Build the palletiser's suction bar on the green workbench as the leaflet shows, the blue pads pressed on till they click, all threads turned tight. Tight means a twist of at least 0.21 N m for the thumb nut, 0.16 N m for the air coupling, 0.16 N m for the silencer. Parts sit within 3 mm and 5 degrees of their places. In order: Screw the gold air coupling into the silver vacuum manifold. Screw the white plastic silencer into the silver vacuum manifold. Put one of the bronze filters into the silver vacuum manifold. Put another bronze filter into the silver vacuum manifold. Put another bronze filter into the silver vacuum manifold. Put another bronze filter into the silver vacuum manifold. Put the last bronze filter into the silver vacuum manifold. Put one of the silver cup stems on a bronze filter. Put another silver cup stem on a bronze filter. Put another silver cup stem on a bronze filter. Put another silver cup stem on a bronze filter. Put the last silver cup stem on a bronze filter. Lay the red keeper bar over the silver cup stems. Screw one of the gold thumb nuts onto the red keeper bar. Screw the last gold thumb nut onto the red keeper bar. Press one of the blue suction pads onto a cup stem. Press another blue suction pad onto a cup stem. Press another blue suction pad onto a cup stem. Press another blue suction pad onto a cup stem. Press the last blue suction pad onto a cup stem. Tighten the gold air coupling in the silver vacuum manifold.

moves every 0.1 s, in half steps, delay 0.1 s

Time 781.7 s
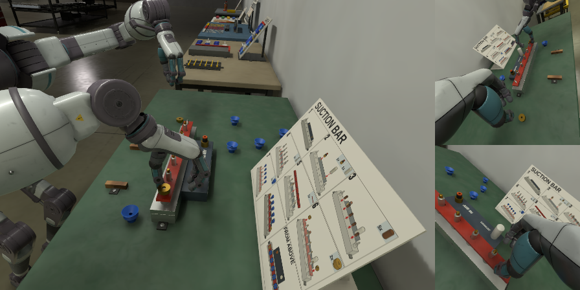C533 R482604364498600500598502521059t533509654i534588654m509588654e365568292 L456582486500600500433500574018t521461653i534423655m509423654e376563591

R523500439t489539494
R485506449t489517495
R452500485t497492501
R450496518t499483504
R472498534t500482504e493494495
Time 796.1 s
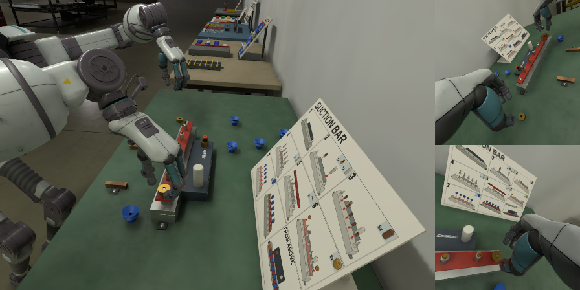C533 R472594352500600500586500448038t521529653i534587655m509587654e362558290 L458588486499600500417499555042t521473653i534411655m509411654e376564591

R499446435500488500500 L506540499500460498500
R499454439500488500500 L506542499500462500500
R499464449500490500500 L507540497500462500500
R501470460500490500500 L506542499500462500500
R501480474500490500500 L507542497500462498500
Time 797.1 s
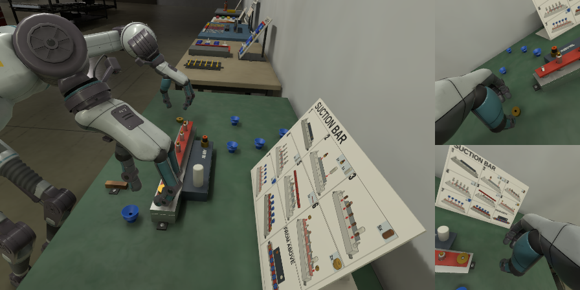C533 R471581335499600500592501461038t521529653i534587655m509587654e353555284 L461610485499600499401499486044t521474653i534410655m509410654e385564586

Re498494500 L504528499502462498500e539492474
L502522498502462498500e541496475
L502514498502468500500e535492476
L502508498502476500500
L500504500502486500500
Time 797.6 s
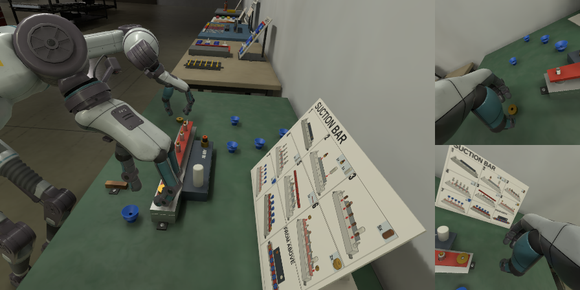C533 R471581335500600500592501461038t521529653i534587655m509587654e352554284 L462615485500600499410500456044t521474653i534410655m509410654e394563580

hold
L500500500
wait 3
R500500498
hold
hold
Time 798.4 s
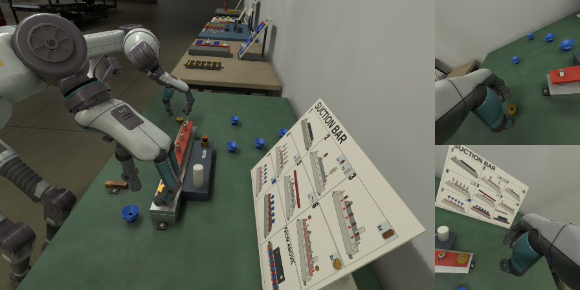C533 R471581335499600500592501461038t521529653i534587655m509587654e352554284 L462615485500600500411500454044t521474653i534410655m509410654e395562579

hold
L504516501t501496500i500504500m500503500
L506532501t501495500i500505500m500504500
L504536503i500505500m500504500
L502528502t500496500i500505500m500504500
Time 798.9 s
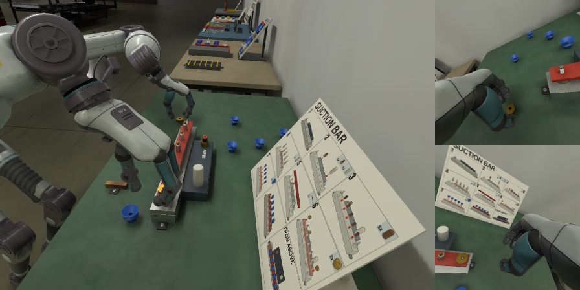C533 R471581335499600500592501461038t521529653i534587655m509587654e352554284 L463620485500600500411500454036t522470653i534414655m509413654e395564579

L500516500t500497500i500505500m500504500
L500510500t500497500i500505500m500504500
L500506500t500497500i500505500m500504500
Lt500497500i500505500m500504500
L500502500t500497500i500505500m500504500
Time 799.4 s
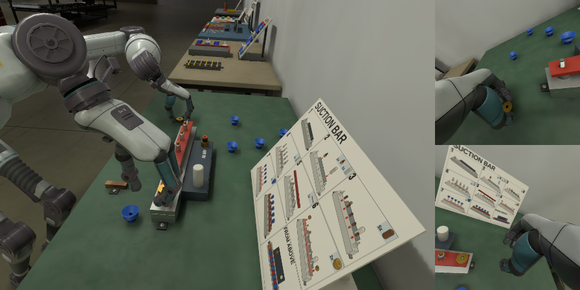C533 R471581335499600500592501461038t521529653i534587655m509587654e352554284 L463623485500600500411500454025t522466653i534421655m509419654e395565579

Lt500496500i500501499m500504500
Lt500501500m500504500
Lt499500500i500502499m500499500
Lt500496499i499505499m500501499
Lt501491498i499506499m500502499
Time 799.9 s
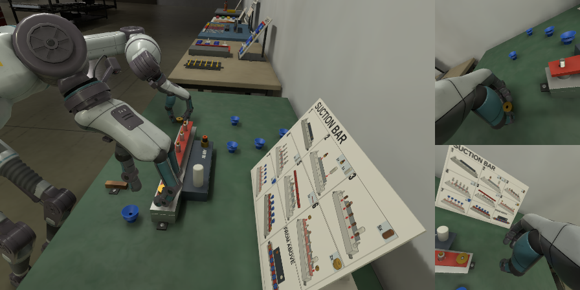C533 R471581335499600500592501461038t521529653i534587655m509587654e352554284 L463623485500600500411500454023t521466653i534423654m509421654e395565579

Lt501493498i499504499
Lt501494499i500503500m500501500
L500498498t501493498i500504499m500502499
L501488494
L504478487498496500500t501492499i499505499m500503499
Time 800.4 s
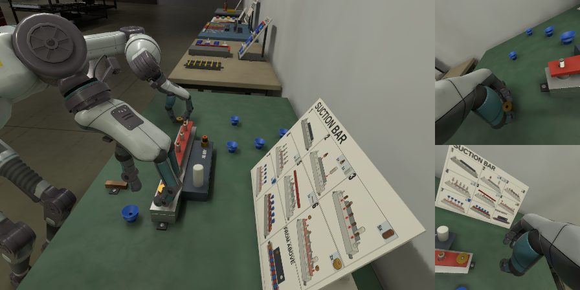C533 R471581335499600500592501461038t521529653i534587655m509587654e352554284 L463622485500600500411500454021t522464653i534424654m509422654e395565579

L509464473500494500500m500504499
L515456460500494500500e545472461
L520448443500492500500t501491498e556466447
L524442431500492500500i499505498e562462436
L526444423502492500500t501489497i499506498m500505498
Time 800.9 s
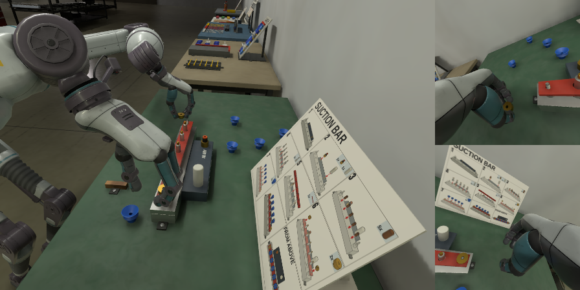C533 R471581335499600500592501461038t521529653i534587655m509587654e352555284 L467610473500600499414500449020t522464653i534424655m509422654e407558568

L526448423502492500500
L525454425500492500500
L524462431500494500500e547468429
L519472440500494500500
L515482452500492500500
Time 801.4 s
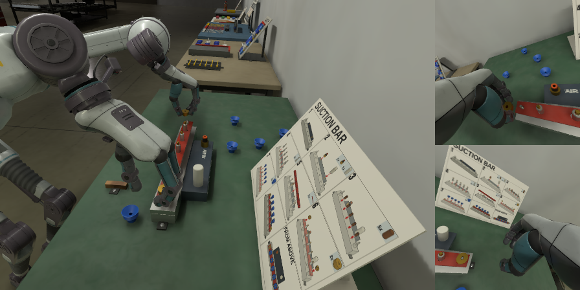C533 R471581335499600500592501461038t521529653i534587655m509587654e352555284 L474599454499600500418499443020t522463653i534424655m509422654e421550549

L511496470
L507506485500496498500
L503506494
hold
hold
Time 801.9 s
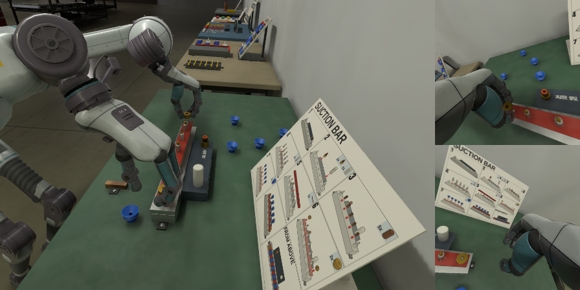C533 R471581335499600500592501461038t521529653i534587655m509587654e352555284 L475599450500600500420500440020t522463653i534424655m509422654e424549543

hold
L502502502
L502504502
L502506502
L500508500
L500510500
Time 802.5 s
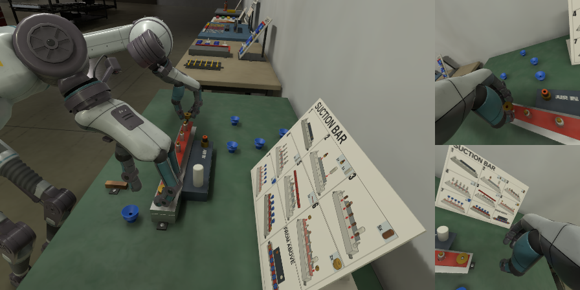C533 R471581335499600500592501461038t521529653i534587655m509587654e352555284 L476600450500600500420500440020t522463653i534424655m509422654e424550544

L500510500
L500512500
L500514498
L500514498
L500510500
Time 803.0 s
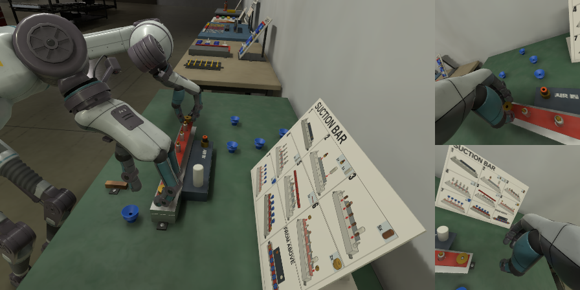C533 R471581335499600500592501461038t521529653i534587655m509587654e352555284 L476604450500600500420500440020t522463653i534424655m509422654e424552544

L500506500
hold
hold
L500504500500538502500e477498537
L500504500500576502500
L498502502498594500500
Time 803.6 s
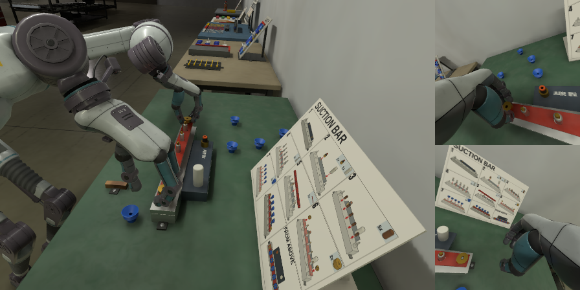C533 R472581334499600500592501461038t521529653i534587655m509587654e352555284 L476604450499600501411500455019t522463653i534425654m509422654e420552550

L498504502498590500500e443524581
L500502502498558500500
L500502500
hold
hold
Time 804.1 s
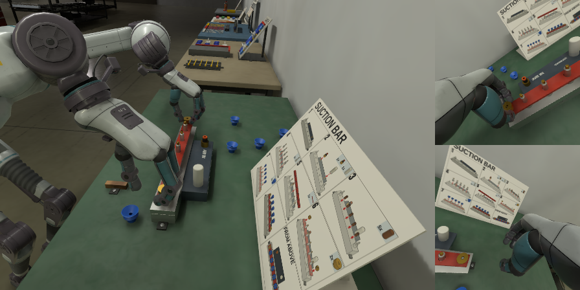C533 R471581335500600500592501461038t521529653i534587655m509587654e352555284 L475604450500600500400500505019t523463653i534424654m509423654e413555561

L502504500t500492498i499504499m500504499
L502506502t500497500i500501500m500501500
Lt500501500i500499500m500499500
L502506502500494500500
L502506500500462502500t500501500i500499500m500499500
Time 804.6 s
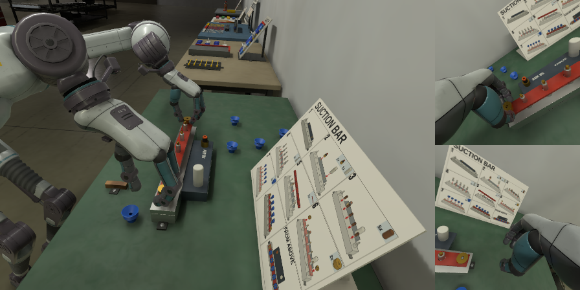C533 R471581335500600500592501461038t521529653i534587655m509587654e352555284 L475604450500600500400500504022t523465653i534424655m509422654e413556561

L504502501500432502500i500499500m500499500e540480446
L516500503502448500500t500502500i500497500m500497500
L527498509502478498500t500506499i499491499m500493500
L527500521t500506499i499490500m500492500
L521502530
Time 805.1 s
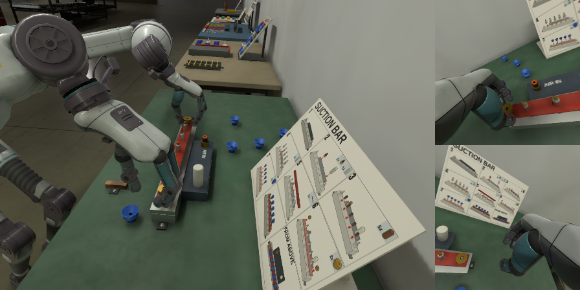C533 R471581334500600500592501461038t521529653i534587655m509587654e352555284 L478605451499600499404499470040t522477654i534417654m509417654e418554554

L525502529t499495499m500496501
L533500522t499491499
L546500504t501487499
L551500485t505485499
L534500455t510485500e528488458
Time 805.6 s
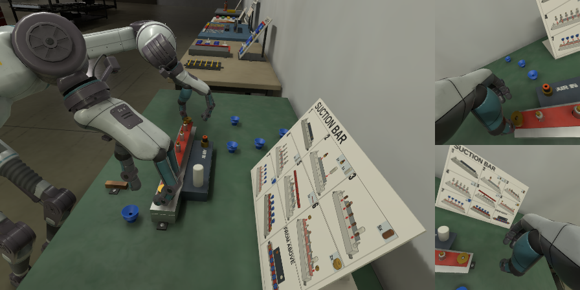C533 R471580335500600500592500461038t521529653i534587655m509587654e352554284 L486605456499600500404499471046t513479652i534412655m509412655e418555554

L505500440t511492500
L471498456
L451498489t501503501
L456498521t498504501
L474500534t497505501
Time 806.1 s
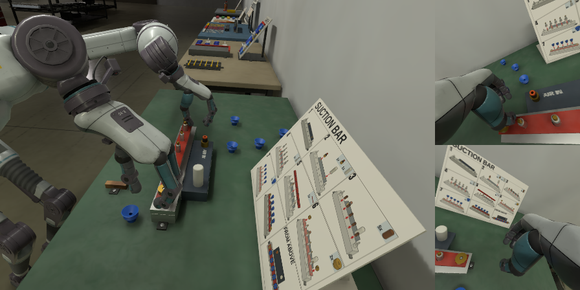C533 R471581334499600500592501461038t521529653i534587655m509587654e352555284 L482605448500600500404500470035t526468652i534412655m509412655e420554551

L492502535t492504501
L504504537t488501500e481502525
L518504536t487495499e484500522
L532502528t488488498e492500511
L547502508t494483498e505502495
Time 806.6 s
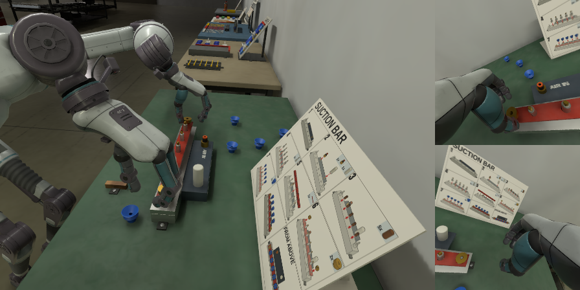C533 R471580335500600500592500461038t521529653i534587655m509587654e352555284 L481605455500600500405500470052t518484654i534412655m509412655e416554556

L551500485t501484498e519496473
L532500457t505489499e528490458
L504500442t506495500
L470500460t505503501
L451498491t504506501
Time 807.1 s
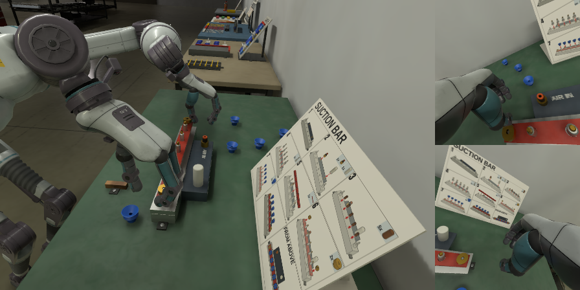C533 R472581334499600500592501461038t521529653i534587655m509587654e352555284 L488605448499600500404499470033t518466652i534412655m509412655e422553548

L456500519t503506501
L474500532t499508501
L490502537t493507501
L501504539t489504500
L518504536t488497499e484500522
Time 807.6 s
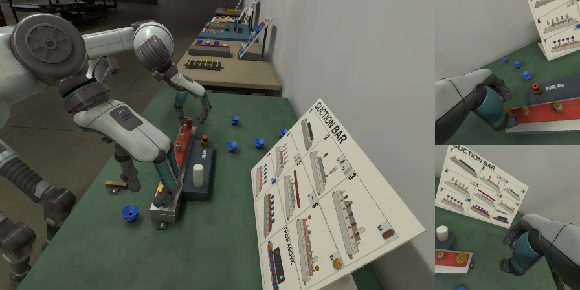C533 R471581334500600500592501461038t521529653i534587655m509587654e352555284 L480605452500600499405500470048t529481654i534412655m509412655e418555555

L534502528t489490499
L547500508t494485499
L549502484t501485499
L532502457t505488499
L504500442t508493500e528486454
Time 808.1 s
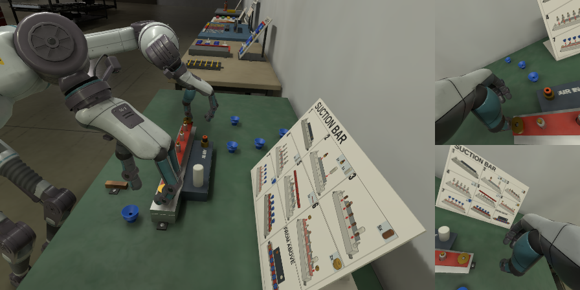C533 R472581335499600500592500461038t521529653i534587655m509587654e352554284 L489606455499600500405499470038t512470652i534412655m509412655e420555552

L471498456t508499501
L451498487t507503501
L456500519t503505501
L472502532t499509501
L488502524t493510501
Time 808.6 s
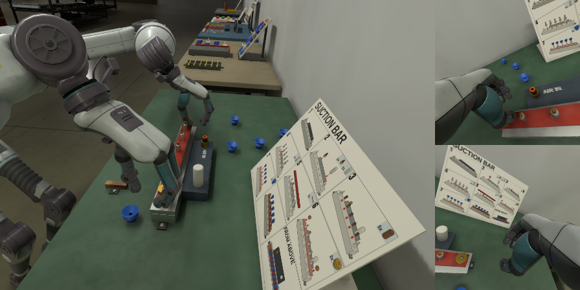C533 R471581334499600500592501461038t521529653i534587655m509587654e352555284 L481605449500600499405500470033t531465653i534412655m509412655e420554552

Lt488509501
Lt487503500
Lt488498499
Lt490494498
Lt492492498
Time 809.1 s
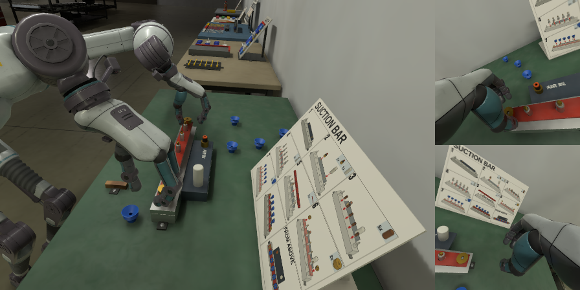C533 R471581335500600500592501461038t521529653i534587655m509587654e352555284 L480605451500600500405500470048t520481654i534412655m509412655e419554553

L504500503t496490498
Lt499489499
Lt501488499
L505500505t502487499
L507500516t503486499
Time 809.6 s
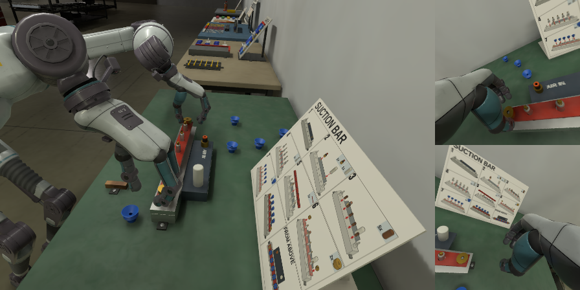C533 R471580335500600500592501461038t521529653i534587655m509587654e352555284 L479606451500600500405500470046t516479653i534412655m509412655e418554553

L512500524t504485499
L524502527t504484498
L535502520t506483498
L548500504500500500500t508485498e506492489
L553500485t509482498
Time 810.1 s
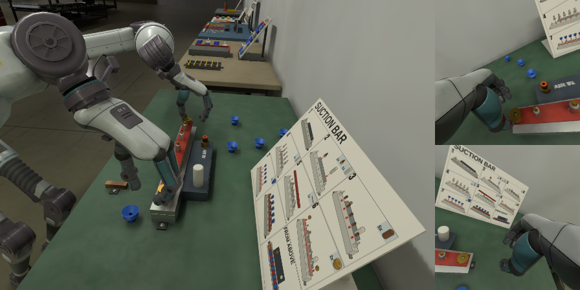C533 R471580335500600500592500461038t521529653i534587655m509587654e352555284 L483606456499600500404499471048t515481654i534412655m509412655e417555556

R505504497500500500500 L542498459t512474497
L515502440t516482498
L475502457t503503501
R496498499 L451498491t498511502
L454496520t496513502e481494527
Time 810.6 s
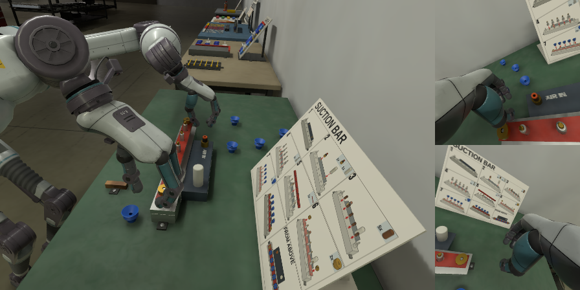C533 R472581334499600500592501461038t521529653i534587655m509587654e352555284 L485606447499600500404500471029t525461652i534412655m509412655e422554549

L474500532t496510501e478498533
L492502535t491509501
L503506539t487505500
L518504536t486498499
L532502528t488490499
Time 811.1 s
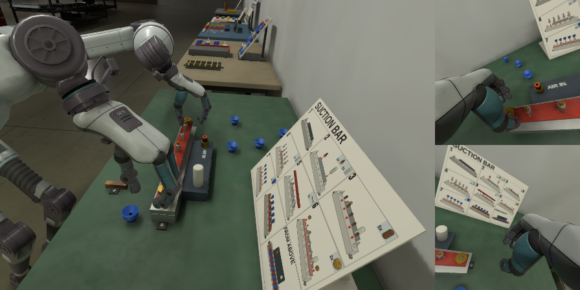C533 R471581334500600500592500461038t521529653i534587655m509587654e352555284 L480606454500600500405500470052t524485654i534412655m509412655e417555555

L545502508t494485499
L549502484t500485499
L536500458t505480499e528490458
L512500443t513478499e528486456
L475502455t512492500e517492473
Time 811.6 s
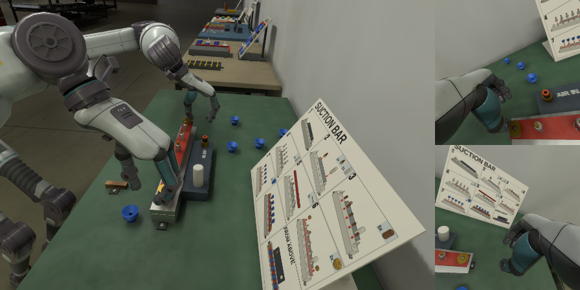C533 R472580335500600500592500461038t521529653i534587655m509587654e352555284 L489606452499600500404499471033t511466651i534412655m509412655e421553549

L451502487t510498500e497498504
L454498516t506502500
L470500533t503508501
L488502536t496511502
L500504536t491514503
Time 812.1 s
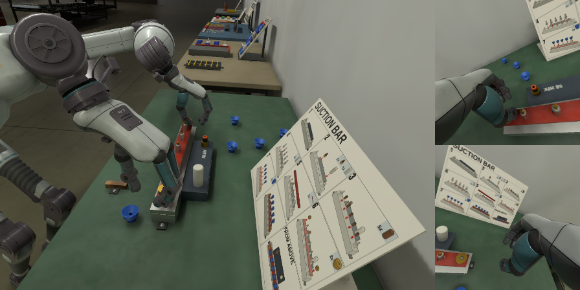C533 R471581334500600500592500461038t521529653i534587655m509587654e352555284 L480606450501600500404500470028t537460650i534412655m509412655e419554553

L508502538t486515503
L511502541t481514503
L506502546t477510502
L496498546t471503501
L479490527t472488499e482496521
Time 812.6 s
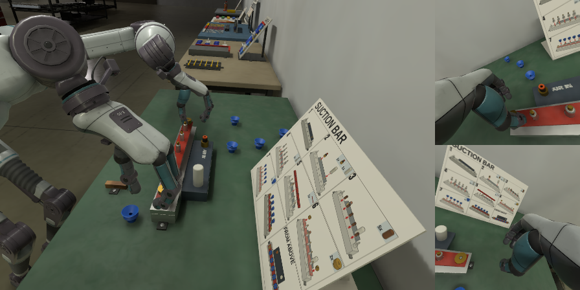C533 R471581334500600500592500461038t521529653i534587655m509587654e352555284 L481605456500600500405500469060t534492654i534412655m509412655e415555558

Re500494500 L465488490t482484497e498486502
L466498453t499491499e516484477
L482512442t506495500
L512514466t510498501
L535514500
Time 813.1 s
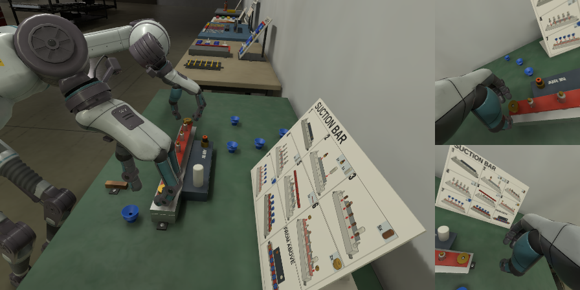C533 R471581334500600500592500461038t521529653i534587655m509587654e352554284 L475605451500600500404500471041t517473653i534412655m509412655e418553553

L531506522
L518500527
L516500527t500490499
L519500528t500488499
L515498531t502486499
